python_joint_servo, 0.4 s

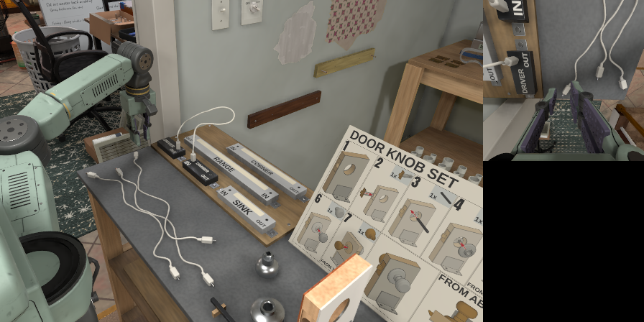R joints -85 104 83 66 86 100 107, 618 506 92, 0 11 -99, -100 -2 0, 24. Torso joints 566. Base. Camera 220 -404 659, 55 62 -56, 77 -64 4
arm.servo_j([-1.478, 1.820, 1.455, 1.147, 1.494, 1.745, 1.871])
arm.gripper.move(0.024)
torso.move(0.566)
base.move(0.000, 0.000, 0.000)

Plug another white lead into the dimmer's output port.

arm.servo_j([-1.599, 1.801, 1.466, 1.363, 1.608, 1.593, 2.054])
